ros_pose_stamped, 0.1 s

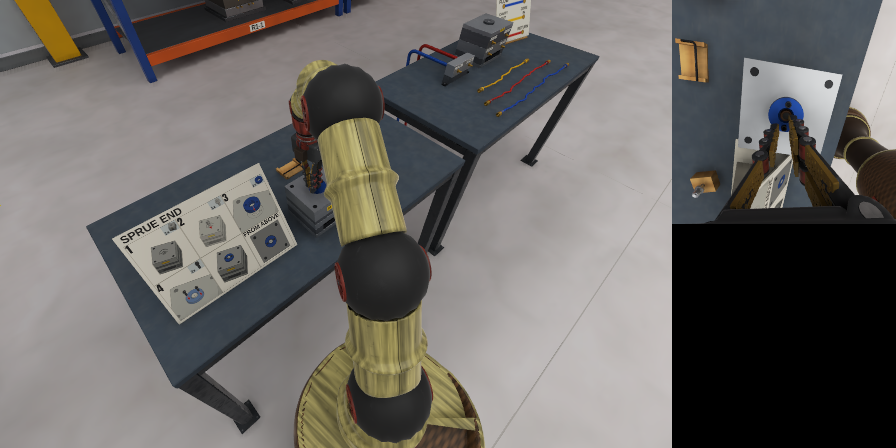R 580 -380 169, 0 -1 -100, -100 -9 0, 16. Camera 28 130 910, 41 -46 -79, -75 -66 0
pose: {position: {x: 0.5795, y: -0.3796, z: 0.1692}, orientation: {x: 0.739, y: -0.673, z: 0.003, w: 0.001}}
gripper: {position: 0.0160}

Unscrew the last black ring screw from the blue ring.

pose: {position: {x: 0.5800, y: -0.3798, z: 0.1712}, orientation: {x: 0.543, y: -0.839, z: 0.002, w: 0.002}}
